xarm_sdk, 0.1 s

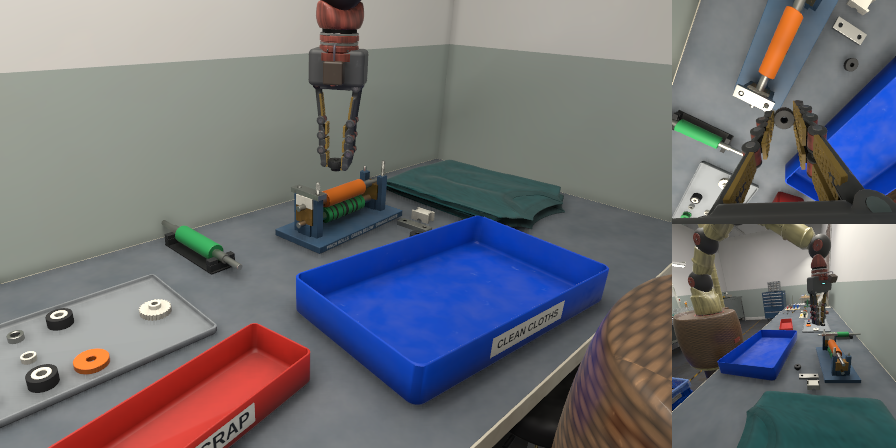R 735 -94 177, 0 0 -100, -77 -64 0, 25. Base. Camera 28 470 434, 72 -58 -39, -62 -79 2
arm.set_servo_cartesian([735.3, -93.6, 176.8, -179.8, 0.0, -50.1])
arm.set_gripper_position(163)
base.move(0.0, 0.0, 0.0)

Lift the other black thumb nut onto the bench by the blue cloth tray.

arm.set_servo_cartesian([718.4, -108.2, 177.1, -179.8, 0.0, -73.6])
arm.set_gripper_position(106)
base.move(0.2, 0.0, 0.0)
